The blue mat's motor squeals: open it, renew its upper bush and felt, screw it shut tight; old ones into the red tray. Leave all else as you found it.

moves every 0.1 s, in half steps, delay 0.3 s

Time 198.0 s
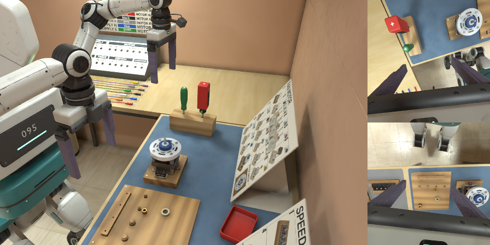C534 R442624391500600500543500590128e392570337 L481612496500600500457500410128e416565528

hold
R500494500 L500494500
R500480500e500482500 L500480500e500482500
R500464500e500464500 L500464500e500464500
R500454500e499456501 L500454500e500456500
R500452500e499458501 L500452500e500456497
R500456500e500460500 L500456500e500458497
R500462500e500460500 L500462500e500460500
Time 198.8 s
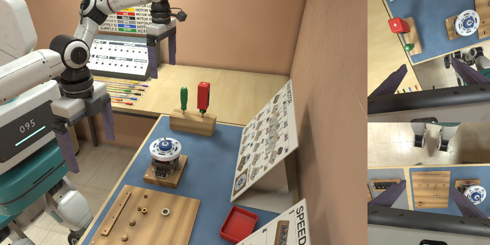C534 R442618391500600500543500590128e392566337 L481606496500600500457500410128e416561528

R500468500e500462497 L500468500e500464503
R500482500e501472496 L500482500e500474506
hold
hold
hold
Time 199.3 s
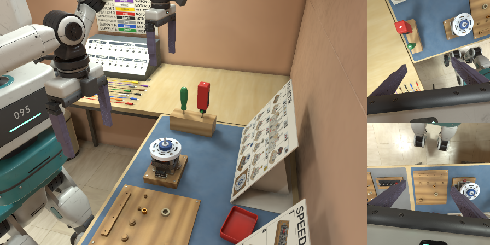C534 R442607391500600500543500590128e392555337 L481596496500600500457500410128e416550528

hold
hold
L499500501
L499504507500496500500
L497508514497492500500
L496514521494488500500
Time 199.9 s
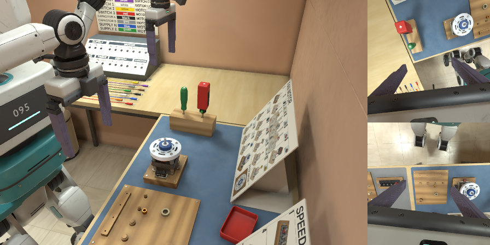C534 R442607391500600500543500590128e392554337 L481596496500600500457500410128e416548528

L495522528492482500500e492532534
L494528533490478502500e492542543
L494538533489476503500e492550543
L492546528489474503500e494558544
L493554521487474505500e500566544
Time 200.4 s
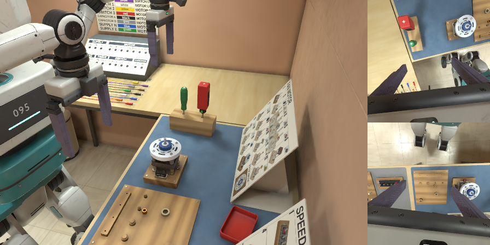C534 R442607391500600500543500590128e392554337 L480599501500600496466496406128e415553534

L496560510486474506500e505574541
L498566496486476509500e514582535
L502568480486480509500e525584526
L506566462489482509500e532586519
L507558446490486507500e547584506
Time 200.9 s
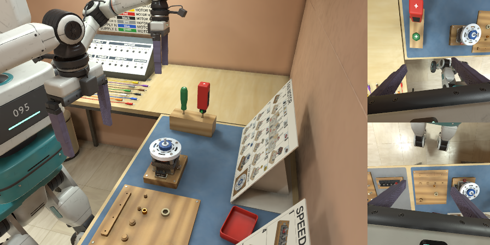C534 R442607391500600500543500590128e392554337 L479612508499599483490483402128e414570546

L511550433492490506500e554582496
L512540421493492504500e558568486
L512530412
L511518408499498499500e567550467
Re500496500 L509508406500498497500e564534462
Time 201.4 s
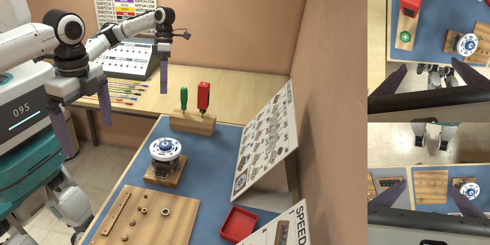C534 R442607391500600500543500590128e392554337 L481630496496596472508472404128e424594550

L506498409501500493500e563518458
L504490412504502490500e560510455
L502486419504502490500e553498456
L501484429503500489500e544492457
L497484439503500489500e536490462
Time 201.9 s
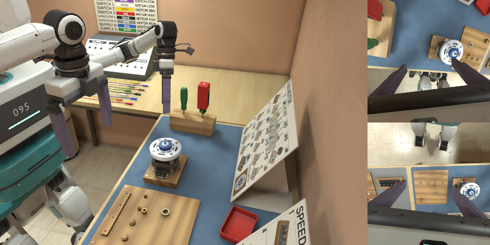C534 R442607391500600500543500590128e392553337 L484634470498596471510472405128e442606540

L496484449503502489500e530488468
Re499502501 L498484459503502489500e522486474
L498488470501500493500e516488477
L498492482500500494500e508492488
L500496492
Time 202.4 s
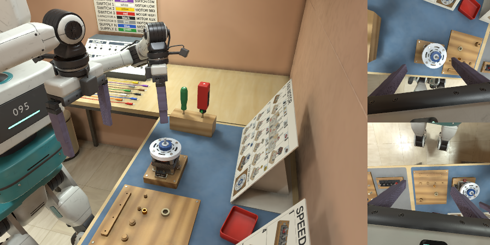C534 R442607391500600500543500590128e392553337 L483630452508597476506475403128e455604528

hold
hold
R500500500
B501500507
B502500519
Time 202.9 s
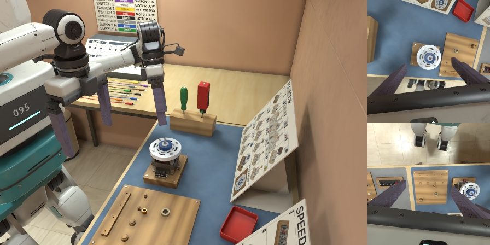C534 R442607391500600500543500590128e391553337 L483628447513596476505476403128e457602524

B503500533
L500502503 B504500546
R500500503 B506500557
L499500501 B507501565
R501500501 B507501569
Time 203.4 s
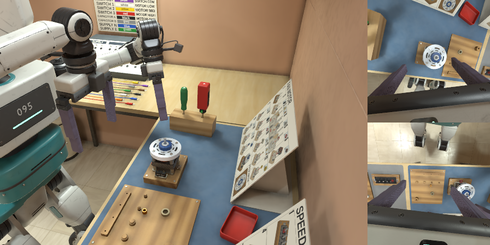C534 R445607397500600500536500593128e397553338 L482628456514596477512476404128e452602530

B507500571
B507500569
L500500500 B506500565
B505501558
B505501548
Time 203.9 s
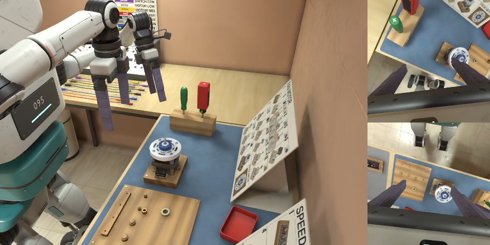C534 R455607420500600500511500599128e422553351 L475628486520596482536475410128e428602549

B504500535
L501500499 B502500521
R500500497
R500500497 L500498497
hold
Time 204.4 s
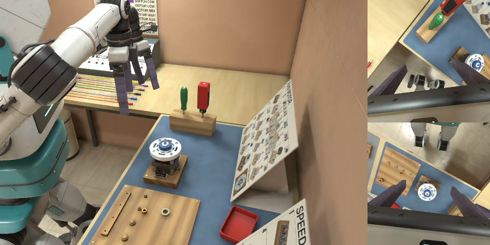C534 R457607437500600500492500600128e440553365 L465628506523596485552475418128e404602560

L501500499
hold
hold
hold
R500500500500500500460 L525498494506492497460
R500500500500500500460 L556496487513480495460e553484473
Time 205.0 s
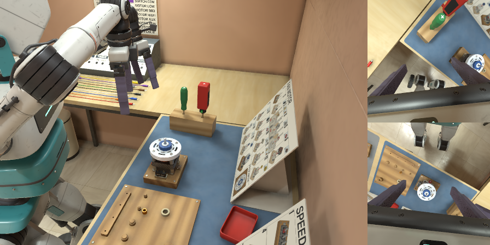C534 R457607437500600500492500600128e441553365 L465628506523596486553476419128e403602561

R501500499500500500460 L587494478521468492460e575452453
R501500499500504500460 L610490475527460492500e586424433
R503504503501518501481 L618488475530456492466e587410412
R504508507500536503500 L617488476532456492500e585418391
R506510511500556506500 L610488478531458494500e578436378
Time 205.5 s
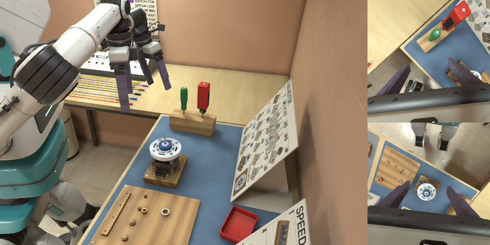C534 R457607437500600500492500600094e441553365 L479627503527596502566483427098e414597554

R507512515502570504500 L600488479527462495500e568452368
R510514515503580506500 L584488481523466497500e555472370
R510516518504588507500 L568490484518472498500
R513516521504594504500 L545494490513482498500
R513518521506596503500e484484502 L520498497
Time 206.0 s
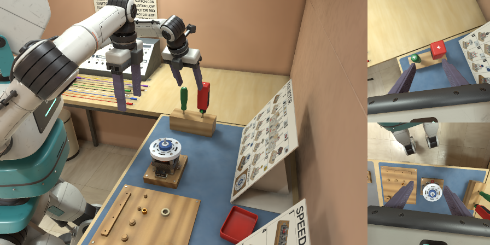C534 R459610440497600501540500592085e440552368 L509624497521590538590498456075e437577523

R513516521509596503500e480480500 L504500501501500496500
R515516519507596501500e477480503 L500500500
R519518524513590501500e479480496
R522520529527582498500e480482478 L501500499500500500500
R531524537545566490500e496500438
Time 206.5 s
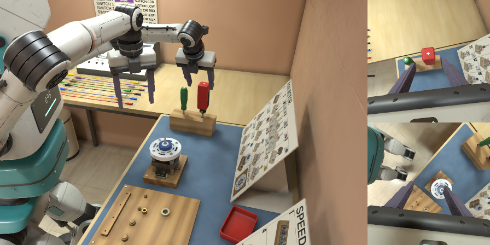C534 R463614445498599510597500524085e436548369 L516623495517587547594500466075e443577504

R541528550569544480500e522534396
R538524553574526474500e522540399
R526512542560516475500e496512444
R511504527538508484500e483490481
R499502513517500494500e489492495
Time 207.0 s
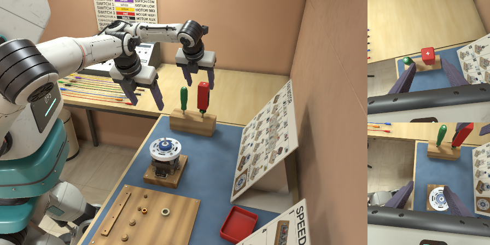C534 R472621456520586546592499462085e435548357 L517622495517587547594500466075e444577504

hold
R503500500
hold
L502506504
L503520511
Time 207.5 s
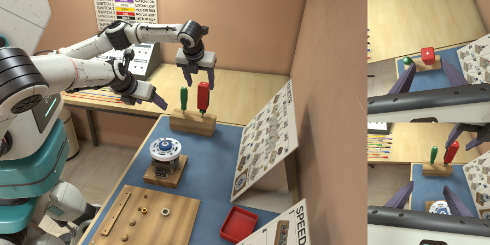C534 R474623461530571564590500457085e433549350 L517623495517587547594500466075e443577504

L508538521
L511554529
L514562535
L514564535
L512556531
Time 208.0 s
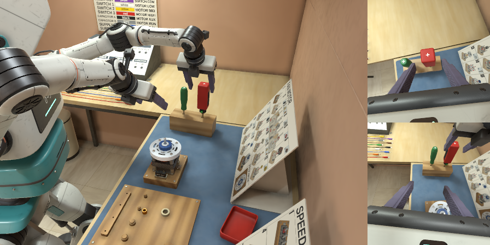C534 R474622461530571564590500457085e434549350 L518628498517587547594500466075e444579506

L509544522
L506530517
L504518510
L502510504
hold
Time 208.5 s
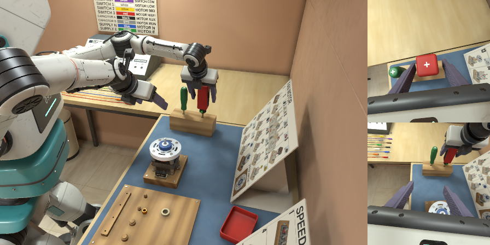C534 R474623461530571564590500457085e434549350 L521643506517587547594500466075e445588512

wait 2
L500498500500500500460
L500498500500500500460
L500500500500500500460
hold
L500500500500500500460
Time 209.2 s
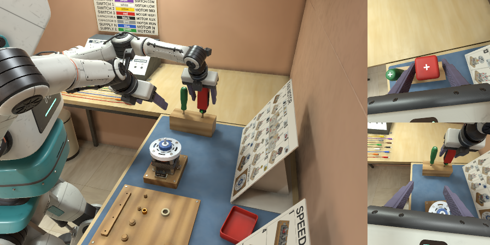C534 R474623461530571564590500457085e434549350 L521645507517587547594500466075e445589513

L500500500500500500460
L500500500500500500490
L500500500500500500490
L500500500500500500490
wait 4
R505498513508502494500 L500494500e499490499
R509496525517502491500 L500488500
R494502533518496495500e453448566 L500484500
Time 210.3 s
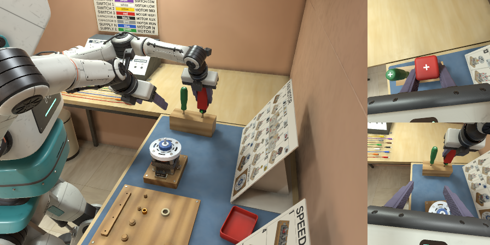C534 R474623461530571564590500457085e434549350 L521645507517587547594500466042e445589513

R498500531520496494500e418430609 L500484500
R513488527521502490500e416442622 L500480500
R519484541529502484500e459480607 L500462500
R521484556542502479500e510514585 L501440499
R518488542534502482500e528524549 L501430499
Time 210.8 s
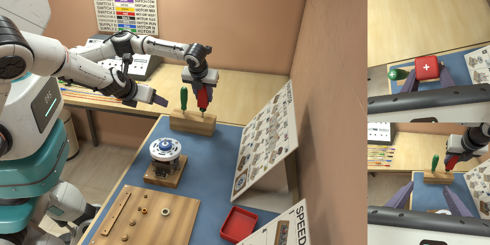C534 R474623467533560573591501458085e422538365 L521643507517587547594500466042e444587512

R510494515514502491500e516512518 L500428500
R500496503 L496434496501506499500
L490444493501514499500
L481462491500532500500
L469480484499550501500
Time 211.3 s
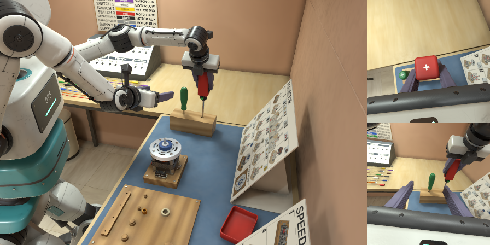C534 R479620477540535585590500457085e421538383 L521628507517587547594500466042e444580509

L458488477499562501500e451490592
L450490469499576501500e441496596
L441490463499588501500e434504598
L435488460500592503500
L434488459500594503500
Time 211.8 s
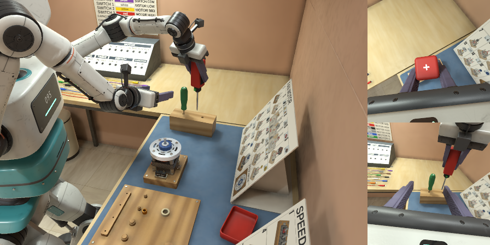C534 R479619477540535585590500457085e421538383 L515619504533586538575500434042e435575525

L433490458500594503500
L433490461499590501500
L446490467499574501500
L461492477500552500500e475512520
L480496486500528500500e486502509
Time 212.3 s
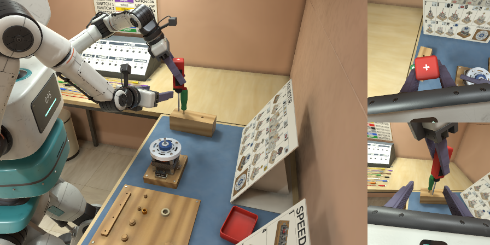C534 R479619477540535585590500457085e421538383 L497616493550586499497501400042e417581548

hold
L500498500
hold
R500502503
R506506517e516510507
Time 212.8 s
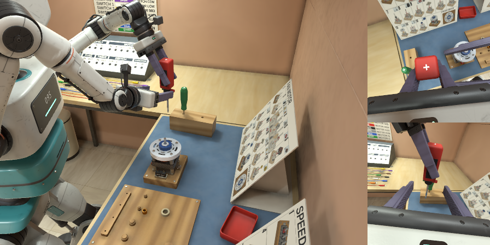C534 R479619477540535585590500457085e421538383 L488615488546586479457500410042e411584554

R512512534e531520511
R520520552e543534519
R521524562e546542524
R511520549e533534520
R498510531e516518512
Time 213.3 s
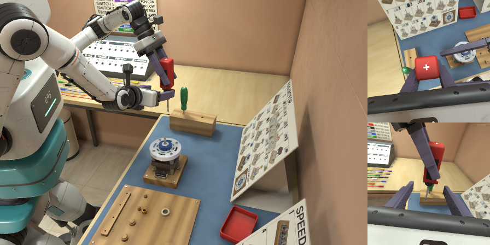C534 R480621481540535585590500457085e424540384 L488615487546586479457500410042e411584554

R488502516501500499500e506508506
R486500509e502502504
R489500506e500500503
hold
hold
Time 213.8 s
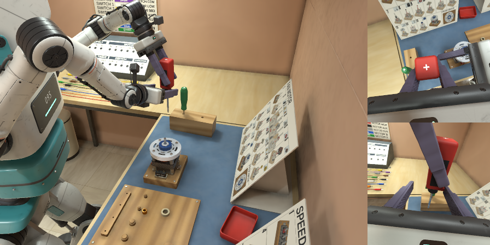C534 R482625492541534585590500457086e432547389 L488615488545587479457500410042e411584554

hold
R500496486e508500477
R496488466e510496452
R483476437e496480429
R467468413
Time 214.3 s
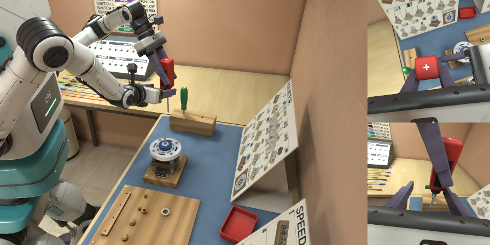C534 R481625493540534585590500457085e432547389 L488615488546586479457500410042e411584554

R462466398e475472387
R467470396e479490369
R474478414e483506382
R482486441e487512413
R491492472e495508453
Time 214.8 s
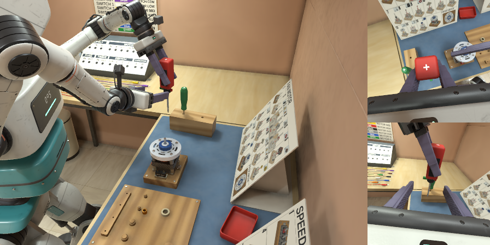C534 R474617471541534585590500457085e429542368 L488615488546586478457500410042e411584554

Re500504486
hold
hold
hold
R500500497
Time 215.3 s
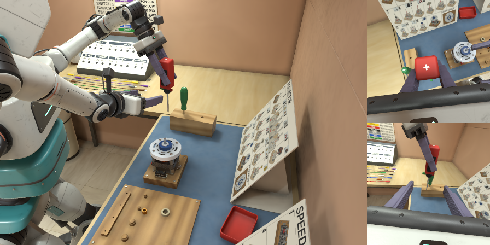C534 R471615460540534585590500457085e426543348 L488615488546586479457500410042e411584554

R497498494500496503500
R493498487499492504500
R494500478497490506500
R495502468496490504500e501534438
R502508455493490504500e497540431
R509514442492492503500e494552422
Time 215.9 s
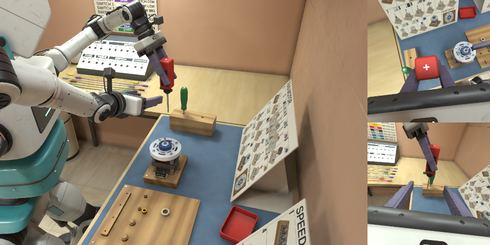C534 R470615459537535586592501460085e427546344 L488615488546586479457500410042e411584554

R517522430489496503500
R524530420487500502500e483564423
R531536413483504500500e477564428
R533540410483508500500e475560440
R533538416483512500500e473552450
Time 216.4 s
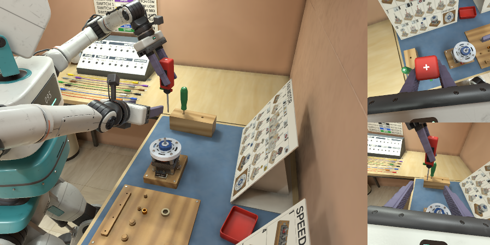C534 R472618445529542586594502467085e426559324 L488615488546586479457500410042e411584554

R528536427486512500500e477542464
R521526446489510500500e482530475
R512516467e490516488
R505506489497502500500e497504497
Re501498501
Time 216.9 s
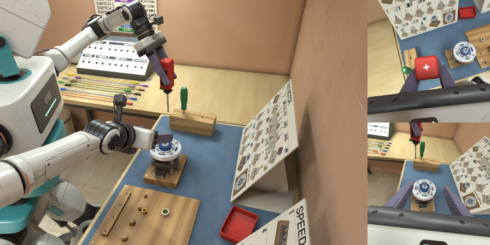C534 R480628422536554576591497460085e419575307 L488615487546586479457500410042e411584554

hold
hold
R490508476485498507475e496508496 L495498476500498500500
R480516451466494515500e497512494 L490496446499496501500
R470522421448490522500e503494503 L487494418500496500500
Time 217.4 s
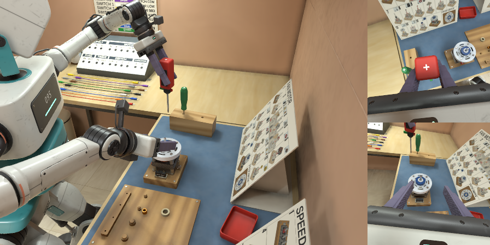C534 R482630418537556574590496457085e418577305 L488615488546586479457500410042e411584554

R459528398434488528500e510464521 L485496400500494500500
R452528385424488533500e519442538 L482496389500494500500
R451526378420488534500e528436552 L480496384499494499500
R461518396433490527500e531458546 L484496404499494499500
R473510424451494520500e528480532 L489496431
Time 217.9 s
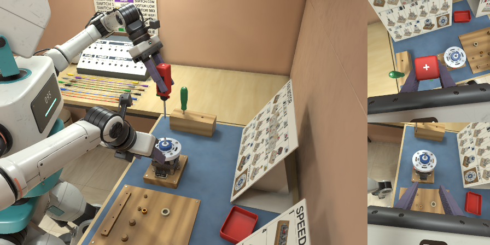C534 R476635401522584550594496465060e418576306 L486614471546587480461500408042e419579546

R485506458471498511500 L494496463497498500500
R494502486 L497498489
hold
L500498500
hold
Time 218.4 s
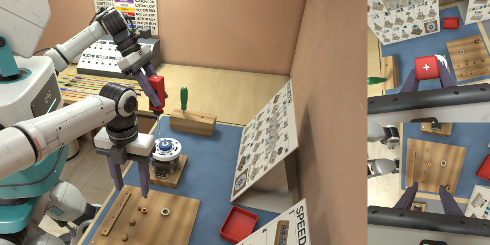C534 R467639378500600501596500473060e424567315 L482614448547586482465500406042e429571531

L503502500501500501500
L503508500
L503514500
L500516500
L499516501
